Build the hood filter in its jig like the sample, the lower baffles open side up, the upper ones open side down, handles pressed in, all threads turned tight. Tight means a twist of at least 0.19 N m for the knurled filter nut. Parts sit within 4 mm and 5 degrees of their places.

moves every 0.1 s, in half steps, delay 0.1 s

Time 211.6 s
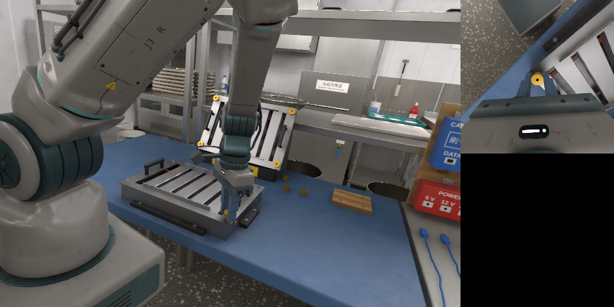C519 R508588382500600500455500589025e501465321

hold
hold
R500504500500546500500
R500504500499590502500
R500502500499608502500
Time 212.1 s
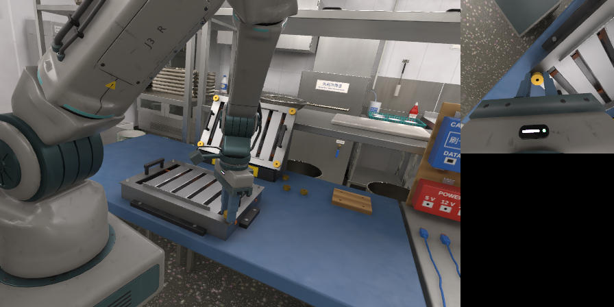C519 R508588382500600500467500594025e501464323

R498502499500610500500
R498500499500610500500e472478535
R499500497499610502500
R499500497499610502500
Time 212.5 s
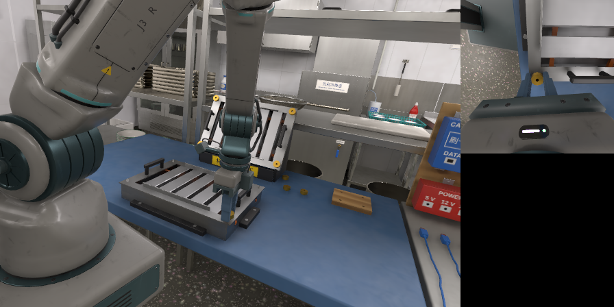C519 R508588382499600500545501589023e495459331

R498500496499610502500
R498500496499610502500
R498500496499610502500
R496500495501610503500
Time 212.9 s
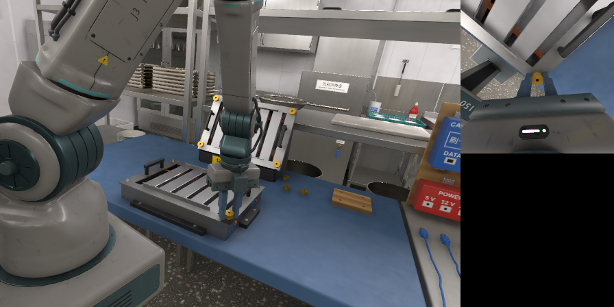C519 R508588382499600500596501528023e489455339

R496500495501610503500e482492522
R496500495501610503500
R493500496500610504500
R493500496500610504500
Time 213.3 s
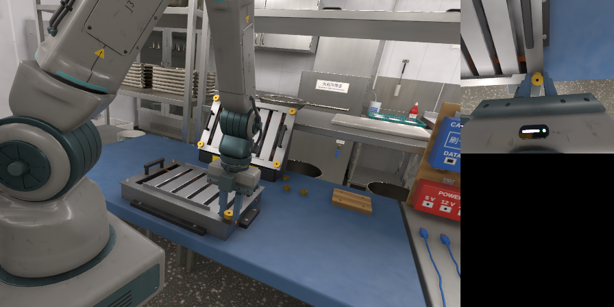C519 R508588382500600501586501449023e484453345

R493500496500610504500
R492500498501610503500
R492500498501610503500
R492500498501610503500
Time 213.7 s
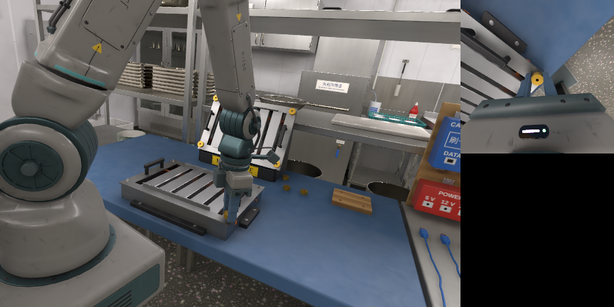C519 R509588382500600501521501402023e480452351

R492500498502610504500e488498516
R493500500502610504500e489500514
R493500500501610503500
R493500500502610501500
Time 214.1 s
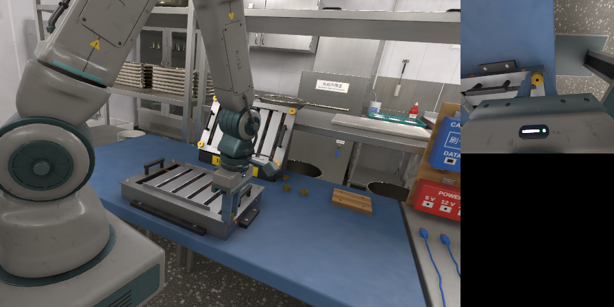C519 R508588382500600501442501418023e476451356

R494500503502610501500
R495500501502610501500
R495500501502608501500
R496502502502608501500
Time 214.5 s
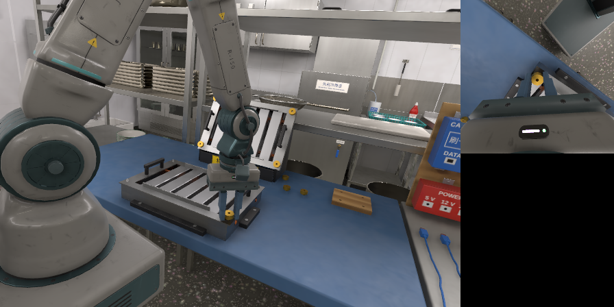C519 R508588381501600500401501487023e472451362

R496502502502610501500e491502520
R496502502502610501500
R497502501502610501500e483506529
R497502501502610501500e469512549
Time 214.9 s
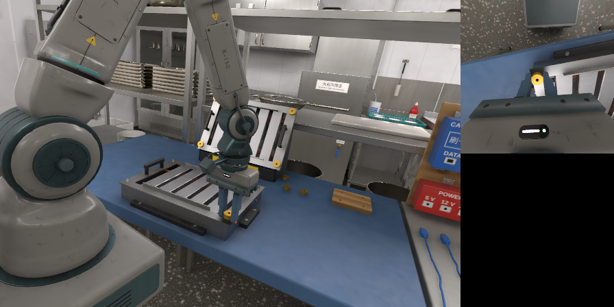C519 R508588382501600499422501563023e469452367

R497502501502602501500e461518563
R498502499502564501500
R498502499500524500500
hold
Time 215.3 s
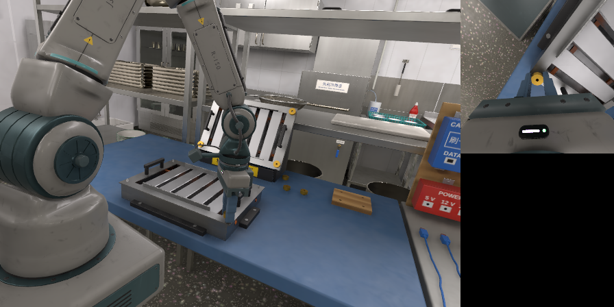C519 R508588382500600499479501598023e462454377

hold
R500500500
hold
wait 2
R500500500500500500513
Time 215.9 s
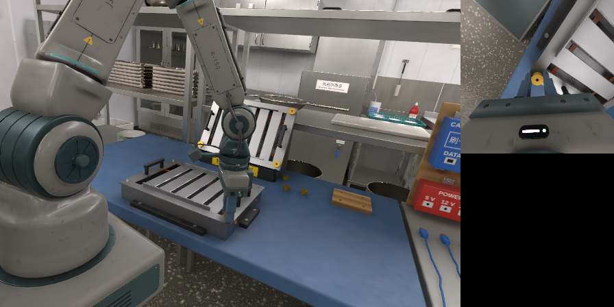C519 R508588382500600499481501598023e462454377

hold
R500500500500496500500
R500500500500462500500e501500498
R500500500500420500500
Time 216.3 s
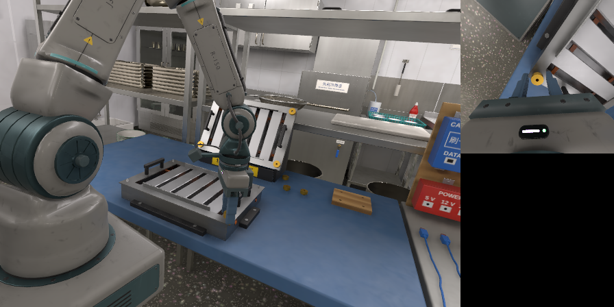C519 R508588382500600499476501597036e462454377

R500500500500396500500
R501500498500390500500
R500500500500390500500
R500500500500390500500
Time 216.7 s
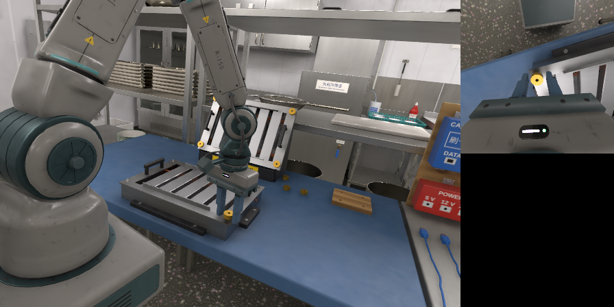C519 R508588382500600500416501554036e465453372

R500500500500390500500
R500500500500390500500
R502500501500390500500
R500500500500390500500
